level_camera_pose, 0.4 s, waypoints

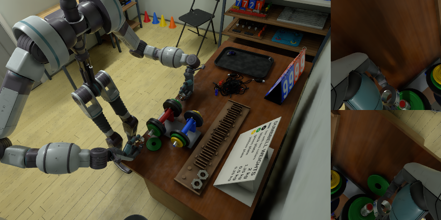R -236 997 647, 57 1 82, 15 98 -11, 25, tips 25 27 153, 25 89 155, 9 56 79. L 16 1010 995, -57 0 -82, -14 -98 10, 27, tips 27 -24 153, 28 -86 155, 9 -56 79. Base. Camera 1090, -7 75 65, 100 9 0
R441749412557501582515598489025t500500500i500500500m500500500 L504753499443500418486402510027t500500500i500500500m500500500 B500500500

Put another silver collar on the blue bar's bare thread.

R466744399557501582514598489010t504539487i504462487 L524748481443499418486402511012t504459487i501540484
